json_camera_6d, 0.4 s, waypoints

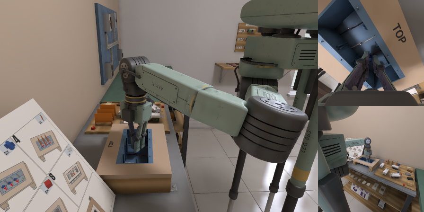R -73 125 654, -2 93 37, -85 -21 48, 9. Base. Camera 405, 2 -93 -37
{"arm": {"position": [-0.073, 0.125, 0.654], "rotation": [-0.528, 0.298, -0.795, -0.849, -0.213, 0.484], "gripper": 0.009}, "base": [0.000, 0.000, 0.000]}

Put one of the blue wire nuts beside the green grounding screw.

{"arm": {"position": [-0.073, 0.126, 0.655], "rotation": [-0.948, 0.094, -0.303, -0.317, -0.352, 0.881], "gripper": 0.007}, "base": [0.000, -0.001, 0.000]}
